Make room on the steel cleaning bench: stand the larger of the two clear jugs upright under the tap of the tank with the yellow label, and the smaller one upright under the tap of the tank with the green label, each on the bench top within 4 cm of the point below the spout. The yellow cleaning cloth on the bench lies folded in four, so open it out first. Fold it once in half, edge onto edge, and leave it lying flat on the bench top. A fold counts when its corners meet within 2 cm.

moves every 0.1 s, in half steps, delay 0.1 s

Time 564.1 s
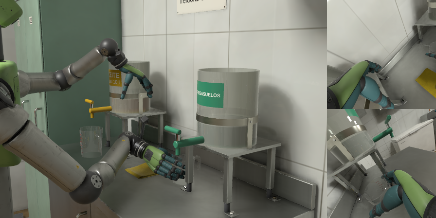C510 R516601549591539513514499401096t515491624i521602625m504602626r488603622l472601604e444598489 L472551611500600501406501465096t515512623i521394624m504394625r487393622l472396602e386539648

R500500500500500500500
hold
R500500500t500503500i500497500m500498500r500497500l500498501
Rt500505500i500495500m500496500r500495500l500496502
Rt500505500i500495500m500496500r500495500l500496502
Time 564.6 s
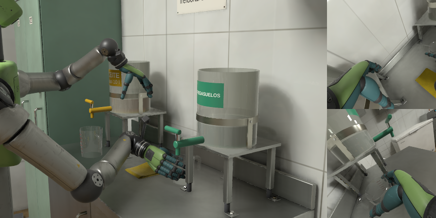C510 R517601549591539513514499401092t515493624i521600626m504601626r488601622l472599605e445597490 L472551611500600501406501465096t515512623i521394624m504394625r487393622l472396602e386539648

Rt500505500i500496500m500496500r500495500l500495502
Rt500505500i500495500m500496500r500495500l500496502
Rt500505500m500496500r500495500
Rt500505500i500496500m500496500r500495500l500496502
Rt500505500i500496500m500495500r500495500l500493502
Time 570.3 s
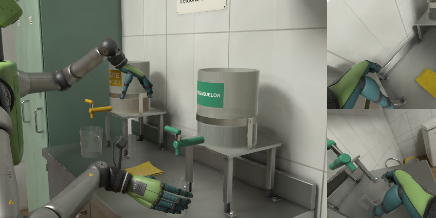C510 R508601491573538557562500421093t514493624i521602625m504601626r487601622l472599605e426594407 L472551611500600501406501465096t515512623i521394624m504394625r487393622l472396602e386539648

hold
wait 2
R477492484 L504502484504514502500t500497501i500503501m500503500r500503500l500502501
R455484465 L509504466509530505500t500492501i500508501m500509500r500509500l500506503
R448480462498500499500e477466454 L511502458510536507500t500488501i500511501m500512500r500512500l500508504
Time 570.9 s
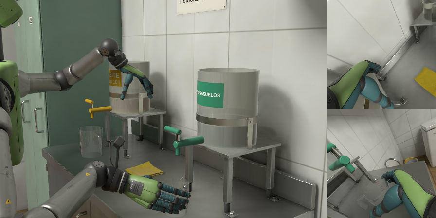C510 R505600489573538557562500421096t514492624i521603625m504602625r487603622l472602604e424593405 L472552609499600503404500473096t515511624i521396625m504395625r487395622l472397603e386539648

R452476475497498496500e484468462 L510502460508534506500t500488500i500512500m500512500r500512500
R460464499493492487500e490478477 L510504460508534506500t500489500i500511500m500512500r500512500l500505502
R465456520489486478500e497490489 L509504457508536506500t500488500i500511500m500512500r500512500l501507503
R470452536489482474500e503498499 L511506461509534505500t500486500i500511500m500512500r500512500l501512503
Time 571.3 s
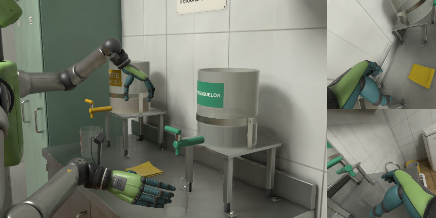C510 R495593486573536558565493424096t514492624i521603625m504602625r487603622l472602604e420587397 L474552600496599510400496499069t515495624i521412626m504411625r488411622l472405607e392538646

R473448542489482474500 L510506463509534505500t500488500i500511500m500512500r500512500l500515502
R477452544490480477500 L510504460508534506500t500490500i500511500m500510500r500510500l500513500
R483464545493478483500 L508504459508534506500t500494499i500504499m500502499r500505500
R490478549498474495500 L510504460511534506500t500502500i500502500m500501500l500499500
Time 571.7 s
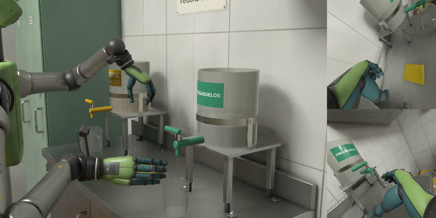C510 R489584494571529565571476434096t514492624i521603625m504602625r487603622l472602604e421587398 L476553593495598517403491521044t515482624i521424626m504424625r488424622l473421609e399538642

R498490551503470508500 L509504462511534506500t500499500i500501500m500502500r500501500l500502500
R503498551506468514500e531478496 L509504462508534506500t501491499i500507500m500504500
R504500552506468514500e532476499 L510504460508536506500t500499500i500502500m500501500l500502500
R505502550505468516500e530480502 L510504460508534506500t500494499i500503499m500502499l500501500
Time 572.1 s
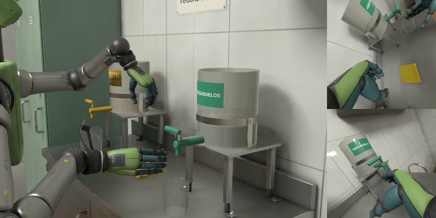C510 R488581507551530580586480452096t514492624i521603625m504602625r487603622l472602604e426585398 L479554583496596527414484548033t516477624i521430625m504427625r488426622l473424609e405537638

R503502551505468516500e531482505 L507504461508534506500t499503500i500497500m500500501
R503502551506468514500e532484508 L507504461508534506500i500498500
R504502552506468514500e535484511 L509504462508534506500t500503501m500500501
R504502552503470515500 L510504460509534505500
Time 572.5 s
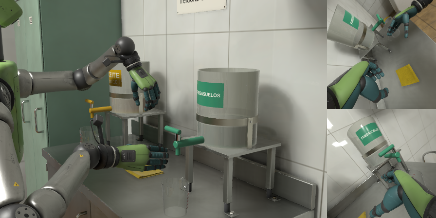C510 R487581519527530591596492474096t514492624i521603625m504602625r487603622l472602604e433582399 L481555575499594533430476567036t515478624i521428625m504427626r488426622l473425609e412536633

R504500549504472513500 L508504463509532505500
R502500530503482508500 L503504477505520503500
hold
R500500500499498502500
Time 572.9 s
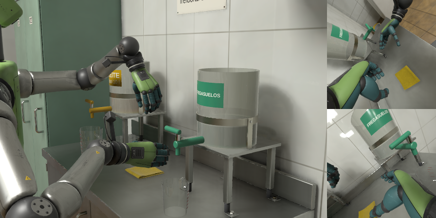C510 R487581528510530595600500490096t514492624i521603625m504602625r487603622l472602604e440580403 L482556569504592538444470578036t515479625i521428625m504428626r488426622l473425609e418535627

hold
hold
Le498490504
Le491464509
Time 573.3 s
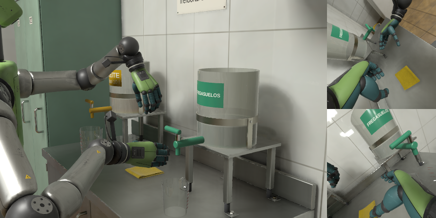C510 R487581527509530595600500491096t514492624i521603625m504602625r487603622l472602604e440579402 L482556569504592538444470578036t515479625i521428625m504428626r488426622l473425609e418535627

L500498500e484438514
Le480430512
Le480428508
L502500501e480428503
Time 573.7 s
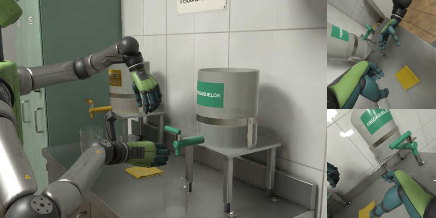C510 R487581527509530595600500491096t514492624i521603625m504602625r487603622l472602604e440579402 L482556569503592538444470578036t515479625i521428625m504428626r488427622l473425609e415524630

L502498501e480430499
Le481430493
Le481430488
Le481432484
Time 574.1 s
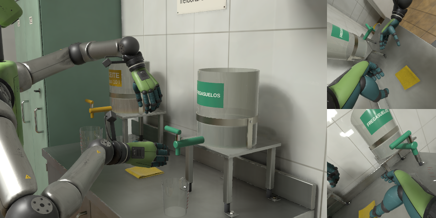C510 R487581527509530595600500491096t514492624i521603625m504602625r487603622l472602604e440579402 L482556569503592538445470578036t515479625i521428625m504428626r488427622l473425609e410508630

Le482432479
Le482434475
L501498498e483436471
Le487450473
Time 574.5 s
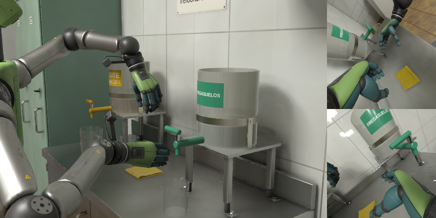C510 R487581527509530595600500491096t514492624i521603625m504602625r487603622l472602604e440579402 L482556569503593538445470578036t515479625i521428625m504428626r488427622l473425609e406494625

hold
L499500502
hold
hold
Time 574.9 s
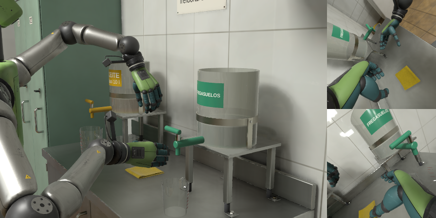C510 R487581527509530595600500491096t514492624i521603625m504602625r487603622l472602604e440579402 L482556569503593538445470578036t515479625i521428625m504428626r488427622l473425609e405487622

L511540501493498496500
L522578505483496493500e513544523
L525596508479496493500e514556525
L524594506480496492500e514560525
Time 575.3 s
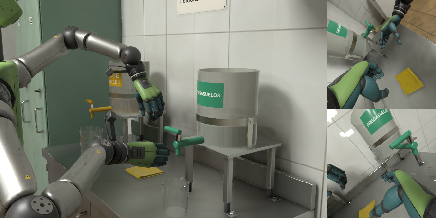C510 R487581527509530595600500491096t514492624i521603625m504602625r487603622l472602604e440579402 L485567569505595530443478579036t515479625i521428625m504428626r488427622l473425609e406492624

L524592506480498492500e515562524
L524590506480498492500e514566521
L521592507481496493500e512570520
L520590506481496493500e511572517
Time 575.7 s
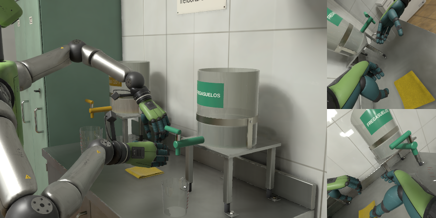C510 R487581527509530595600500490096t514492624i521603625m504602625r487603622l472602604e440579402 L490587569510598515440494580036t515479625i521428625m504428626r488427622l473425609e409506629

L518584505486498493500e511564510
L512576502491500495500e512554504
L506570501
L502562501
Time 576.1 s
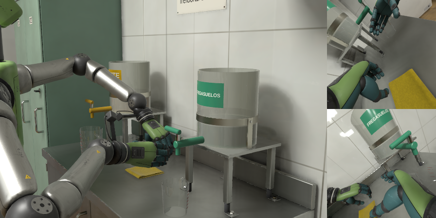C510 R487581527509530595600500490096t514492624i521603625m504602625r487603622l472602604e440579402 L493603570513599507439503579036t515479625i521428625m504428626r488427622l473425609e412520631

L500534500
L501510498
hold
hold
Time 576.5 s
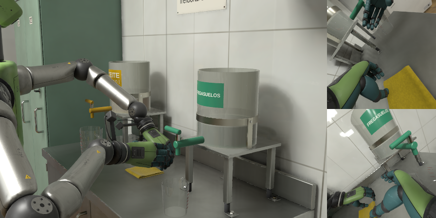C510 R487581527509530595600500491096t514492624i521603625m504602625r487603622l472602604e440579402 L494612570513599506439503579036t515479625i521428625m504428626r488427622l473425609e414525631

L499500502
L497504501495498504500
L496508498494498508500
L498508499494500508500
L498506499496502507500
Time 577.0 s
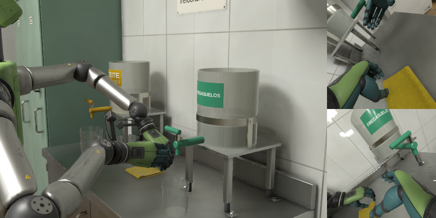C510 R487581527509530595600500491096t514492624i521603625m504602625r487603622l472602604e440579402 L493613570510599504438504578036t515479625i521428625m504428626r488427622l473425609e413527631

L498508499498500504500
L500506500
L500506500
L500506500
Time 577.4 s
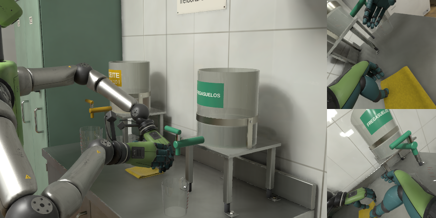C510 R487581527509530595600500491096t514492624i521603625m504602625r487603622l472602604e440579402 L493614569508600502438503579036t515479625i521428625m504428626r488427622l473425609e413530631

L500508500
L500508500
L500506500
L500500500
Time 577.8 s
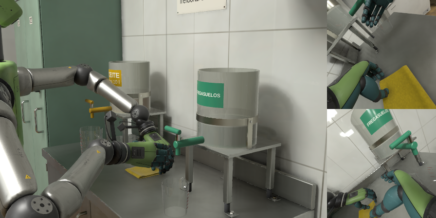C510 R487581527509530595600500491096t514492624i521603625m504602625r487603622l472602604e440579402 L493615569508600502438503579036t515479625i521428625m504428626r488427622l473425609e414531631

hold
hold
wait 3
L497500501t500496499i500502500m500505499r500503500l500504500
L495500504500502500500t500494500i500504501m500506500r500505500l500505500
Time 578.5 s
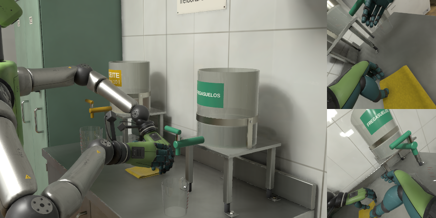C510 R487581527509530595600500491096t514492624i521603625m504602625r487603622l472602604e440579402 L493615569508600502438503579036t515479625i521428625m504428626r488427622l473425609e414531631

L495502506t500495500i500504500m500506500r500505500l500505500
L495502506t500496500i500505500m500505500r500505500l500505500
L494500508t500496500i500506500m500506500r500505500l500505500
L495500509t500496500m500506500r500505500l500505500
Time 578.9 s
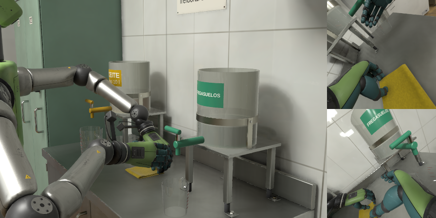C510 R487581527509530595600500491096t514492624i521603625m504602625r487603622l472602604e440579402 L492615570508600502439503579026t515474624i521431625m504434626r488431622l472430609e413531632

L496500507t500497500i500506500m500506500r500505500l500505500
L496500503t500497500i500506499m500506499r500505500l500505500
L499498502t500497500i500506499m500506499r500505500l500505500
Lt500496500i500505500m500505500r500505500l500505500
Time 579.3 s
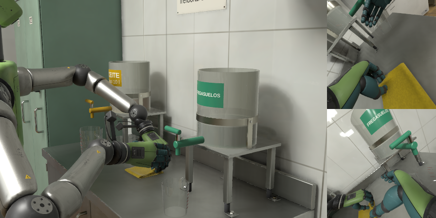C510 R487581527509530595600500491096t514492624i521603625m504602625r487603622l472602604e440579402 L491615572508600502439503579014t515469624i521439625m504442625r488438622l472437609e411531633

L500498500t500496500i500504500m500504500r500505500l500505500
Lt500496500i500504500m500505500r500505500l500505500
Lt500496500i500505500m500505500r500505500l500505500
Lt500495500i500505500m500505500r500505500l500505500
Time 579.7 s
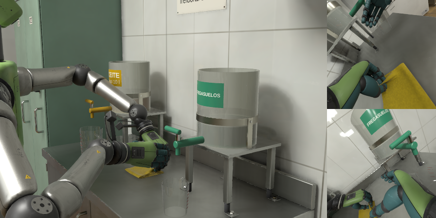C510 R487581527509530595600500491096t514492624i521603625m504602625r487603622l472602604e440579402 L491615572508600502439503579004t515465624i521445625m504448625r488445622l472443609e411531634

Lt500495500i500506500m500504500r500506500l500505500
Lt500493499i500507498r500505500l501505500
Li500504498m500503498
Lt501486495i499507497m500505497
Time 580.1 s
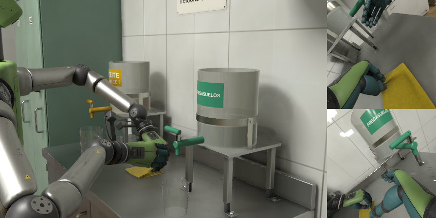C510 R487581527509530595600500491096t514492624i521603625m504602625r487603622l472602604e440579402 L491615572508600502439503579001t515465626i521447626m504451627r487450622l472449609e411531634

Lt502479492i498510496m501507496
Lt502478492i498511496
L498490499m501507497
L495476497
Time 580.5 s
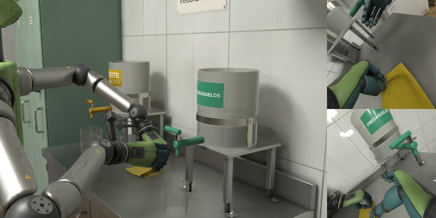C510 R487581527509530595600500491096t514492624i521603625m504602625r487603622l472602604e440579402 L491615572508600502439503579000t515463625i520448626m504451626r488453622l473451609e411531634

L493468496i500511496
L493466496
L495474497499500502500
L498488499
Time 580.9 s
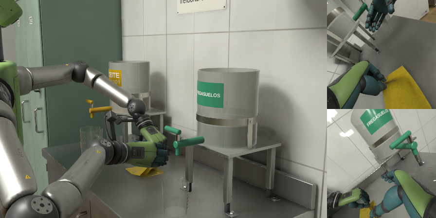C510 R487581527509530595600500491096t514492624i521603625m504602625r487603622l472602604e440579402 L490610571508600502439503579000t515463625i521449626m504451626r488453622l473451609e410527635

hold
hold
Ri500499500 L497494496503500499500
Rt501507500i500493500m500494500r500494500l500495502 L484468487509500491500e496444495
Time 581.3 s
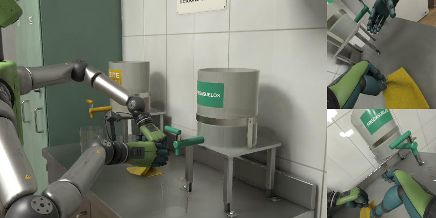C510 R487581527509530595600500491096t514492624i521603625m504602625r487603622l472602604e440579402 L489607571507600502439503579000t515463625i521449626m504451626r488453622l473451609e409527635

Rt501513500i500487500m500489500r500488500l501491504 L468440479513500484500
Rt500512500i500488500m500488500r500488500 L462426478516500481500e475420500
Rt500511500i500488500m500488500r500488500l500494503 L466422482517500480500e470440505
Rt500512500i500488500m500488500r500488500l500491502 L477418488517500480500
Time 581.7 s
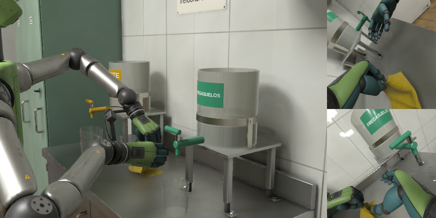C510 R487581527509530595600500491073t515503624i521590625m504592625r488592622l472594607e440579402 L484596568517598510439502579000t515463625i521449626m504451626r488453622l473451609e406512634

Rt500513500i500488500m500488500r500488500l500487501 L486418497517498480500
Rt500511500i500489500m500488500r500488500l500487500 L492414503518498478500
Rt500502500i500498500m500499500r500494500 L495414504518500478500
Rt501512498i500493499m500497499r500495500l500495500 L500414504517500480500e473456495
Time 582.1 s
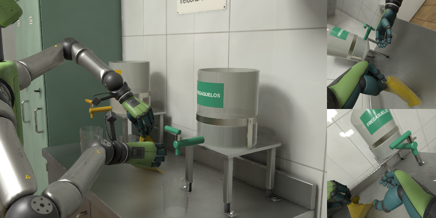C510 R487581527509530595600500491045t515517624i521576625m504578626r488578622l473580609e440579402 L481577567533592523439502579000t515463625i521449626m504451626r488453622l473451609e399503635

Rt500501500i500498500m500497500r500498500 L500414504519500481500e475454492
Ri500499500m500499500 L501414503520500479500e476458490
Rt500510498i500494499m500496499 L503416504518500478500e476460490
Rt499500500i499500500m500498500 L505414503518500478500
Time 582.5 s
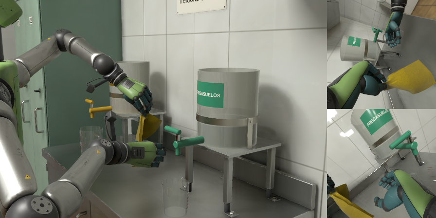C510 R487581527509530595600500491037t515521624i521572625m504574625r488573622l472575609e440579402 L481558569547581535439500580000t515463625i521449626m504451626r488453622l473451609e394493634

Rt500507499i500496500m500497500 L506422501516500481500
Rt500494501i500503501m500500501 L504452502511500488500
L502486501
Ri500503500
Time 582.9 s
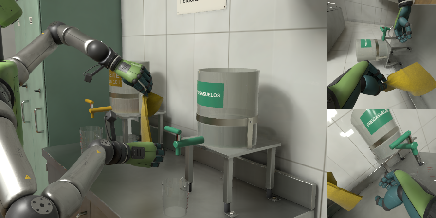C510 R487581527509530595600500491030t515526624i521570625m504572625r488573622l473575609e440579402 L483542569557570544439500580000t515463625i521449626m504451626r488453622l473451609e390487632

L500500500
hold
hold
hold
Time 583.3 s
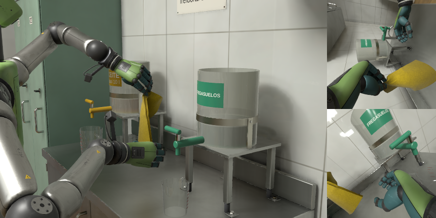C510 R487581527509530595600500491036t515521624i521572625m504573626r488573622l473575609e440579402 L483542570557569544439500580000t515463625i521449626m504451626r488453622l473451609e390487632

hold
hold
hold
hold
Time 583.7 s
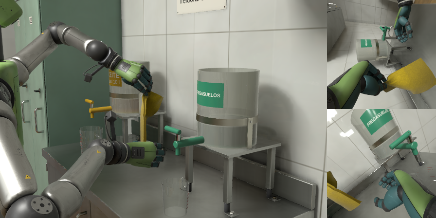C510 R487581527509530595600500491036t515521624i521572625m504573626r488573622l473575609e440579402 L483542570557569544439500580000t515463625i521449626m504451626r488453622l473451609e390487632

hold
hold
hold
hold
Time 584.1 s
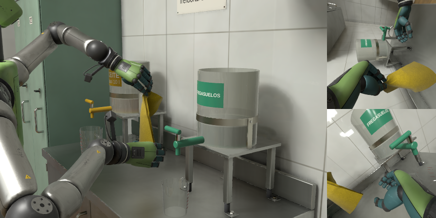C510 R487581527509530595600500491036t515521624i521572625m504573626r488573622l473575609e440579402 L483542570557569544439500580000t515463625i521449626m504451626r488453622l473451609e390487632

hold
hold
hold
hold
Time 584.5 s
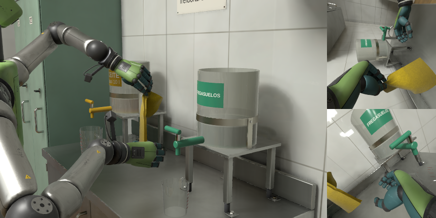C510 R487581527509530595600500491036t515521624i521572625m504573626r488573622l473575609e440579402 L483542570557569544439500580000t515463625i521449626m504451626r488453622l473451609e390487632

hold
hold
hold
hold
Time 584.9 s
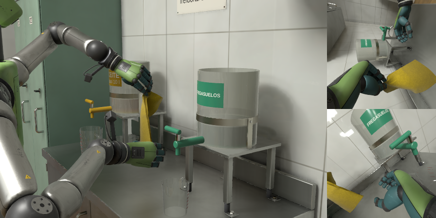C510 R487581527509530595600500491036t515521624i521572625m504573626r488573622l473575609e440579402 L483542570557569544439500580000t515463625i521449626m504451626r488453622l473451609e390487632

hold
hold
hold
hold
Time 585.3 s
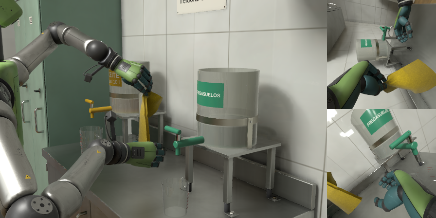C510 R487581527509530595600500491036t515521624i521572625m504573626r488573622l473575609e440579402 L483542570557569544439500580000t515463625i521449626m504451626r488453622l473451609e390487632

hold
hold
hold
hold
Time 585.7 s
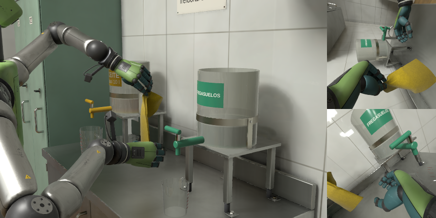C510 R487581527509530595600500491036t515521624i521572625m504573626r488573622l473575609e440579402 L483542570557569544439500580000t515463625i521449626m504451626r488453622l473451609e390487632

hold
hold
hold
hold
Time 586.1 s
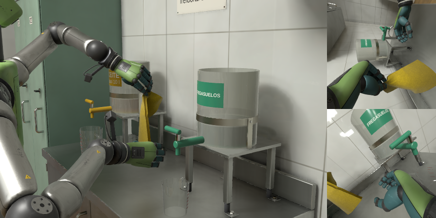C510 R487581527509530595600500491036t515521624i521572625m504573626r488573622l473575609e440579402 L483542570557569544439500580000t515463625i521449626m504451626r488453622l473451609e390487632

hold
hold
hold
hold
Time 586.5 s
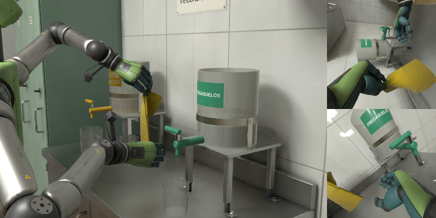C510 R487581527509530595600500491036t515521624i521572625m504573626r488573622l473575609e440579402 L483542570557569544439500580000t515463625i521449626m504451626r488453622l473451609e390487632

hold
hold
hold
hold
